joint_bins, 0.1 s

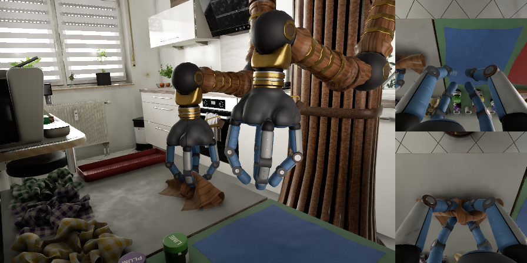R joints -28 23 23 76 -9 -97 -29, 700 -101 802, 0 0 -100, 82 58 0, 29, tips 0 -26 175, 21 0 173, 0 22 174, -22 0 174. L joints -7 24 -3 85 1 -100 -44, 744 139 883, 13 -2 -99, -57 82 -10, 34, tips 0 27 179, 27 0 179, 0 -27 179, -26 0 179. Torso joints 493. Base. Camera 1197 411 1100, -70 -68 -22, -69 72 -5

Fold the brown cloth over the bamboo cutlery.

128 128 128 128 128 128 128 30 128 129 128 128 128 128 128 128 128 128 128 128 128 128 128 128 128 128 128 44 128 128 128 128 128 128 128 128 128 128 128 128 128 128 128 128
